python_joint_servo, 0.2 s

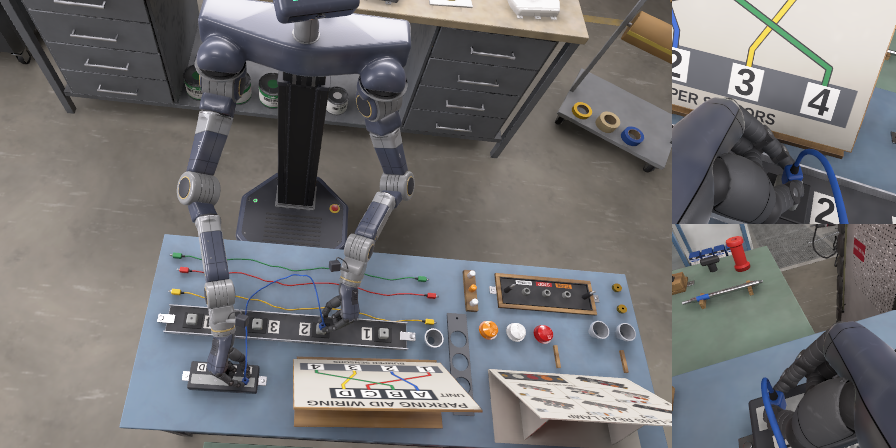R joints 7 59 -46 34 28 -29 71, 790 -78 62, 38 60 -70, 85 -52 1, 2, tips 16 34 124, 16 57 125, 7 45 63, -10 43 56, -22 42 51. L joints 39 32 -61 86 14 -47 76, 630 123 59, 38 -60 -71, -85 -53 -1, 1, tips 16 -35 124, 17 -58 126, 7 -45 63, -10 -43 56, -22 -41 51. Torso joints 555. Base. Camera 974 30 1348, -45 8 -89, -5 99 11
right.servo_j([0.116, 1.026, -0.799, 0.600, 0.493, -0.506, 1.236])
right.gripper.move(0.002)
right.move_thumb(0.016, 0.034, 0.124)
right.move_index(0.016, 0.057, 0.125)
right.move_middle(0.007, 0.045, 0.063)
right.move_ring(-0.010, 0.043, 0.056)
right.move_little(-0.022, 0.042, 0.051)
left.servo_j([0.686, 0.564, -1.063, 1.504, 0.245, -0.825, 1.325])
left.gripper.move(0.001)
left.move_thumb(0.016, -0.035, 0.124)
left.move_index(0.017, -0.058, 0.126)
left.move_middle(0.007, -0.045, 0.063)
left.move_ring(-0.010, -0.043, 0.056)
left.move_little(-0.022, -0.041, 0.051)
torso.move(0.555)
base.move(0.000, 0.000, 0.000)

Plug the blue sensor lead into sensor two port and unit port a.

right.servo_j([0.106, 1.021, -0.800, 0.567, 0.500, -0.485, 1.225])
right.gripper.move(0.000)
right.move_thumb(0.018, 0.065, 0.110)
right.move_index(0.022, 0.027, 0.109)
right.move_little(-0.022, 0.042, 0.052)
left.servo_j([0.692, 0.565, -1.090, 1.479, 0.241, -0.806, 1.341])
left.gripper.move(0.000)
left.move_thumb(0.019, -0.065, 0.110)
left.move_index(0.022, -0.026, 0.110)
left.move_ring(-0.010, -0.043, 0.057)
left.move_little(-0.022, -0.042, 0.052)
